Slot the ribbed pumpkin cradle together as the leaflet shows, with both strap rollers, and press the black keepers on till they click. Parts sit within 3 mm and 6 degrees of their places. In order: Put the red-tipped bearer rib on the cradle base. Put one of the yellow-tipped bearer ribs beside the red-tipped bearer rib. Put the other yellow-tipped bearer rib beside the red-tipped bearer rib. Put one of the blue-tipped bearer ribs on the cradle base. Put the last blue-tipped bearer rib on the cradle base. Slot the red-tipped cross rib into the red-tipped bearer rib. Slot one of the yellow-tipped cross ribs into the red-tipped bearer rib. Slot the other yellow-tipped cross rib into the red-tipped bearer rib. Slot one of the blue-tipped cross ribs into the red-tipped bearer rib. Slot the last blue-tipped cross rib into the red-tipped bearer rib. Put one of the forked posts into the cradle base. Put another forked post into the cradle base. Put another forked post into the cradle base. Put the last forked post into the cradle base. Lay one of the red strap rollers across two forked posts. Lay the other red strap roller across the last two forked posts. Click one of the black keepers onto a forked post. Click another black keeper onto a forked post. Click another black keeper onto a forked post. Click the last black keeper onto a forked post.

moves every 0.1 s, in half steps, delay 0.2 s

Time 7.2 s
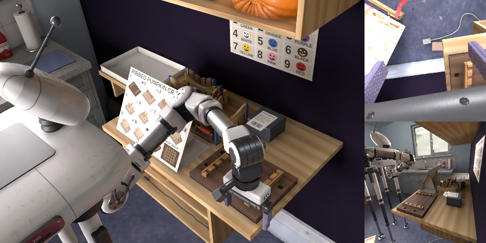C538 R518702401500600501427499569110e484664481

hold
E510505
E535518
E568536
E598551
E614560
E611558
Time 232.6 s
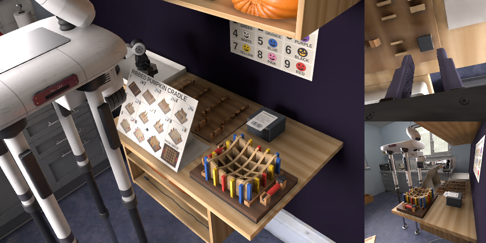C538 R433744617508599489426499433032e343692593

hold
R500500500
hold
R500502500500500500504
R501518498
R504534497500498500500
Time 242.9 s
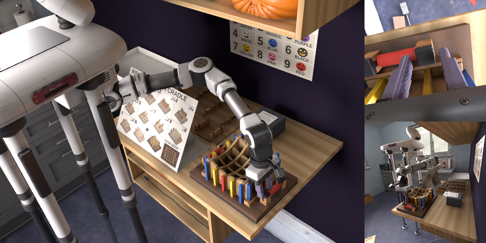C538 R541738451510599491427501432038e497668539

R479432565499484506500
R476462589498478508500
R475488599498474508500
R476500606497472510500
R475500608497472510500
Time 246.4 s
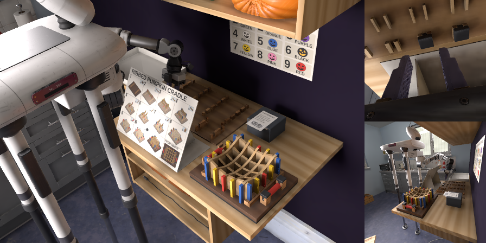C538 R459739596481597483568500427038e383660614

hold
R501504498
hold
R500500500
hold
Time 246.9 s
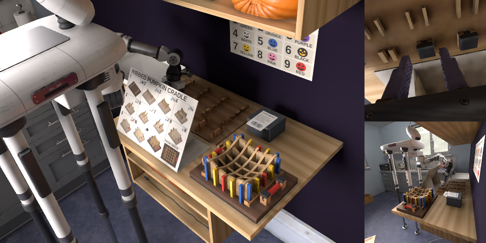C538 R458746595481597484568501427038e383664615

hold
hold
R499500502
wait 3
R496518496
R493536492500498500500
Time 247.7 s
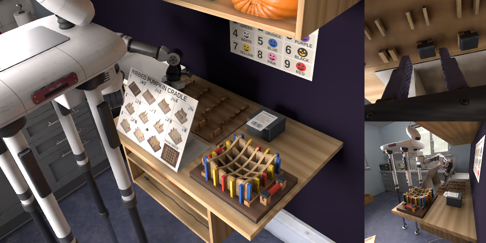C538 R457746595481597484568501427038e383664615

R493538492
R496528496
R496514498
R498506499
hold
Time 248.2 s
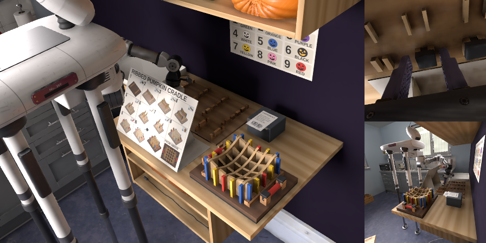C538 R456754593481597483569501427038e383667616

hold
R500498500500500500462
hold
R500500500
hold
hold
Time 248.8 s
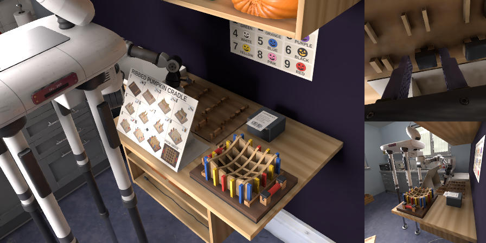C538 R456754593482597483569501427033e383667616

hold
R502498501
R504482504
R508462506
R512436508e498476495
R520420505
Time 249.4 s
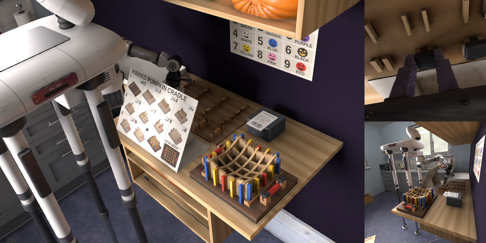C538 R456752594482597483569501427025e383666616

R533422483
R546436456
R553462430
R554486418
R555498411
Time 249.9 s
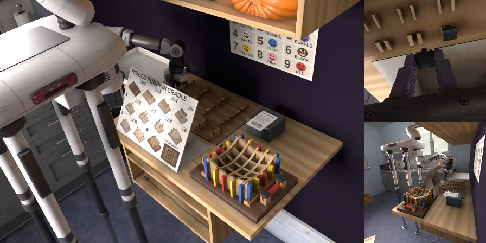C538 R465733589481597484569501427025e391657616

R555500411
R555500411
R555500411
R555500411
R553502410
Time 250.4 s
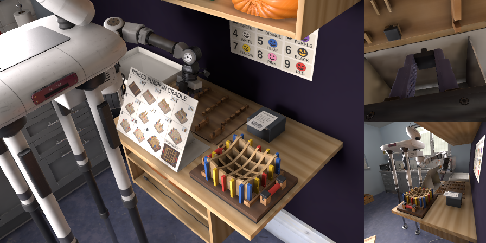C538 R480732566481597484569501427025e416656616

R553502410
R555500411e598510473
R556498410498502499500
R555500411
R553500415
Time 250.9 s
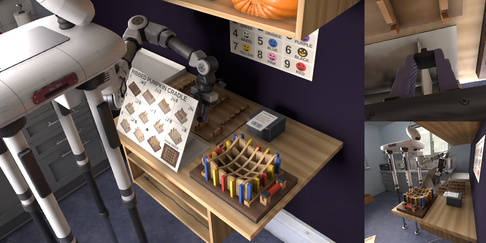C538 R494733542481597484569501427025e443657610

R549500419
R541500431
R534500445
R524500461
R515500474
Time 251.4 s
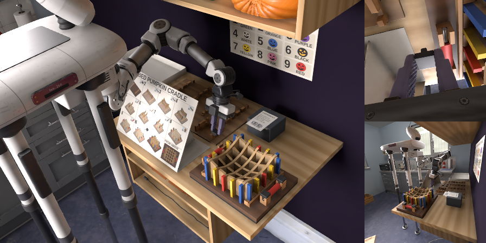C538 R507733523481597484568501427025e461657600

R508500488
hold
hold
R500518500
R502536501
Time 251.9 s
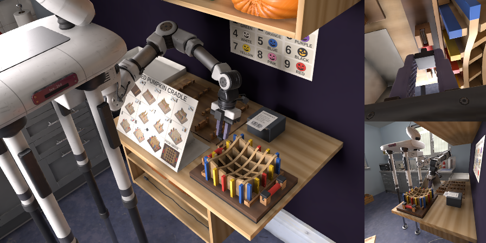C538 R510733517482597484568501427025e466658595

R500542500
R500536500
R500530500
R500524500
R500522500
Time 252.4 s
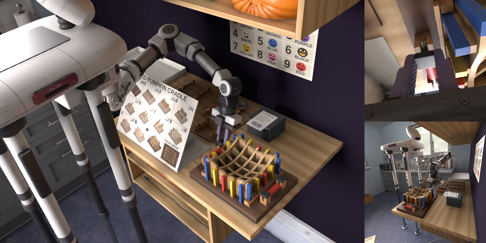C538 R510741517481597484568501427025e468662595

R499524502
R501524503
hold
R499516502
R499506502
